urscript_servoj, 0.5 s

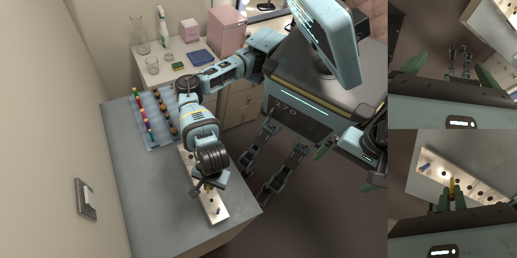R joints 112 19 -80 81 86 -99 42, 550 -78 130, -1 -1 -100, 33 -94 0, 12. L joints 147 43 -83 114 126 -106 78, 362 180 343, 0 0 -100, 0 -100 0, 110. Torso joints 429. Base. Camera 758 58 818, -41 -40 -82, -69 73 -1
servoj([1.9461, 0.3280, -1.3931, 1.4176, 1.5039, -1.7313, 0.7392]) # right
rq_move(228) # right
servoj([2.5698, 0.7536, -1.4422, 1.9869, 2.1911, -1.8519, 1.3527]) # left
rq_move(0) # left
set_torso([0.429])
set_base([0.000, 0.000, 0.0000])

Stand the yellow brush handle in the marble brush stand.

servoj([1.9440, 0.2453, -1.3985, 1.3296, 1.4863, -1.7173, 0.7324]) # right
rq_move(255) # right
servoj([2.5673, 0.7554, -1.4430, 1.9885, 2.1898, -1.8498, 1.3519]) # left
set_torso([0.430])
set_base([0.000, 0.000, -0.0001])
